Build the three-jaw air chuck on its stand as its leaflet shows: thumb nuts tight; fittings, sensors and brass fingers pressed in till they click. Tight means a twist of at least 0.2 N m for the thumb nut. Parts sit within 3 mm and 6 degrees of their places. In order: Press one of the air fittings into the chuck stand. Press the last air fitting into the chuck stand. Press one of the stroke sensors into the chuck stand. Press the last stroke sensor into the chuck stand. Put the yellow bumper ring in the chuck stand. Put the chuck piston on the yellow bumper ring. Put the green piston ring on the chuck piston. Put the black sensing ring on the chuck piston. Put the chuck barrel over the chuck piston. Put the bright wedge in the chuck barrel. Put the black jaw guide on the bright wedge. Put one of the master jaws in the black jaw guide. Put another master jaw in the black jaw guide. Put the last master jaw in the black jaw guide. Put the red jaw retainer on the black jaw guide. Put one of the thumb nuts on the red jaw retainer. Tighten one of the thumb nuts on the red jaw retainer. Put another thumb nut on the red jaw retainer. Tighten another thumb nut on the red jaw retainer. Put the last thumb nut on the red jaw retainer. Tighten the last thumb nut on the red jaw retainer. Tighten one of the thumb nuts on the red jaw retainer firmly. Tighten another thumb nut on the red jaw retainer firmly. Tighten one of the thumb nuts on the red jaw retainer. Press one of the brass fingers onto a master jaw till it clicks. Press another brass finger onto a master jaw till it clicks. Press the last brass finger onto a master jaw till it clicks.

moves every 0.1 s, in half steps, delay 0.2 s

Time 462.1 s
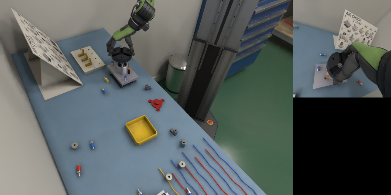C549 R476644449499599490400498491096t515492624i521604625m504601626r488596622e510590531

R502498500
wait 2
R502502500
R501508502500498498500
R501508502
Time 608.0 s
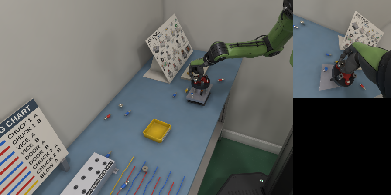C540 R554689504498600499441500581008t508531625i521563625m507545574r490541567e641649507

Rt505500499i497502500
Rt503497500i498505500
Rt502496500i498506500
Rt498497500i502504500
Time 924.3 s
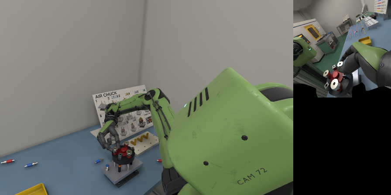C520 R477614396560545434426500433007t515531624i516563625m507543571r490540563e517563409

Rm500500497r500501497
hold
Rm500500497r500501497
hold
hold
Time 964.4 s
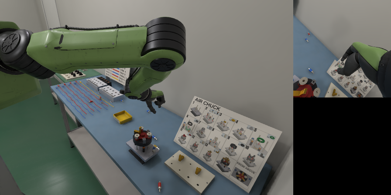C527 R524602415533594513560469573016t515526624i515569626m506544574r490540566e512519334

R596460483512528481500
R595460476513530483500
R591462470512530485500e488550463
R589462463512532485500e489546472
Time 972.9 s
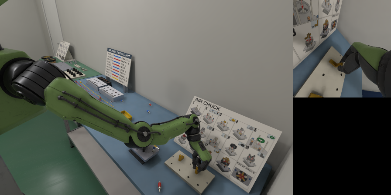C527 R568659372480596482567500426002t515533624i516555626m506544567r490541559e498598360

hold
hold
hold
hold
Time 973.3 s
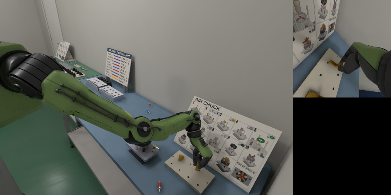C527 R567654372481597482567500426002t515533624i516555626m506544563r490542556e498594360

hold
R505482498501506498500
R514470490500508496500
R529466479499502491500
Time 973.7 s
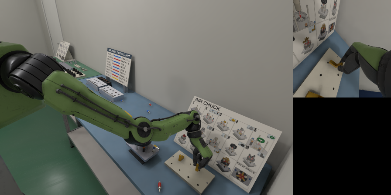C527 R568653372481597483566500425002t515533624i516555626m506544563r490542556e498594360

R541468471499494487500
R546470468499488485500
R546470468497484486500
R545470472497484486500
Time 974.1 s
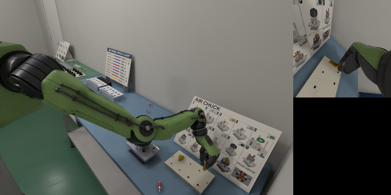C527 R575647368488598482566495425002t515533624i516555626m506544563r490542556e500591357

R544470474497484486500
R542468475497484486500
R540466479495484485500
R538466480494484487500
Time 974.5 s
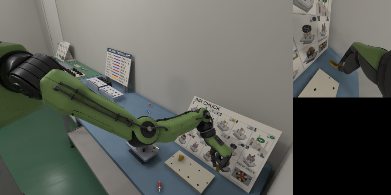C527 R586640361501598478575485435002t515533624i516555626m506544563r490542556e502588350

R537466482494482487500
R535466486494482487500
R533466487494484489500
R531464486494484489500
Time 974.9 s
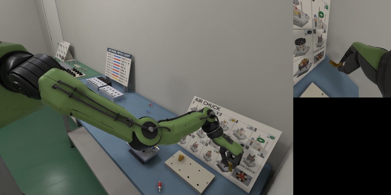C527 R595633357513596476580475446002t515533624i516555626m506544563r490542556e504585345

R532462489494484489500
R531464492494482489500
R528464494494482489500
R526462495494484489500
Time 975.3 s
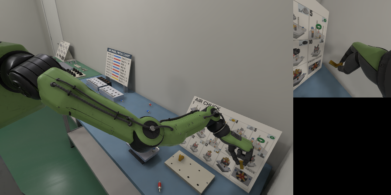C527 R602625355524593473584467457002t515533624i516555626m506544563r490542556e505581341

R525460497494484489500
R522462498492482488500
R522462500491482490500
R521462502493482491500
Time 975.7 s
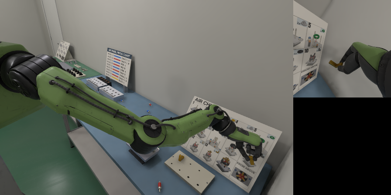C527 R608617354535590472586458470002t515533624i516555626m506544563r490542556e506578336

R522460504493482491500
R519462505493482491500
R517462506491482490500
R514464508490484492500
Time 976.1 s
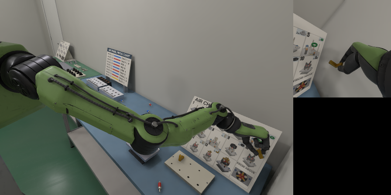C527 R612610354543586472586452482002t515533624i516555626m506544563r490542556e506575334

R514462509490484492500
R513462511490482492500
R512464513490482492500
R512464513492482493500
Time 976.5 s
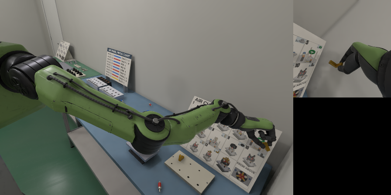C527 R616601356553580472584445499002t515533624i516555626m506544563r490542556e507570330

R510464514492482493500t501512496i502489496m500501500r500501500
R507466515490482492500
R506466517490482492500
R505466519490484492500
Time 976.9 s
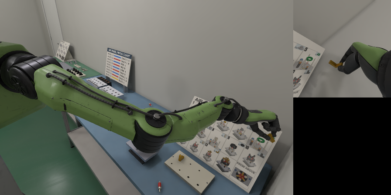C527 R619594359560576474580441512002t515533624i516555626m506545563r490543556e508567329

R505468519490484494500
R503468520490482494500
R502470522490482492500
R500470522490482494500
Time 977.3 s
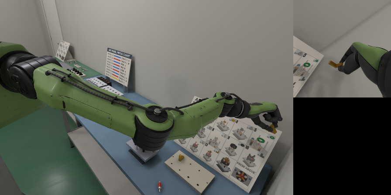C527 R620587363566571476575439526002t514534624i516555626m506545563r490543556e508563327

R500472523490484494500
R499472525490484494500
R497472525490482494500
R497474525490482494500
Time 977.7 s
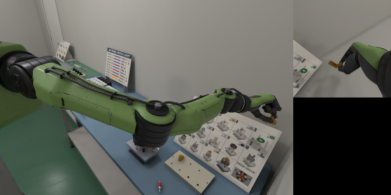C527 R621580369573565480567438541002t514534624i516555626m506545563r490543556e509558325

R494474526490482494500
R494476528490482494500
R493476529490482494500
R491480529490484494500t503511497
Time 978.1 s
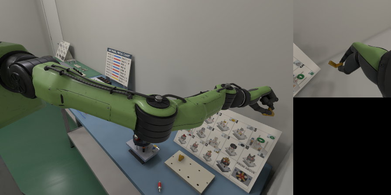C527 R620575374578560485557439555002t514534624i516555626m506545563r490543556e509554324

R489480528489484496500
R489478528489482496500
R489480530489482496500
R489482530490482494500
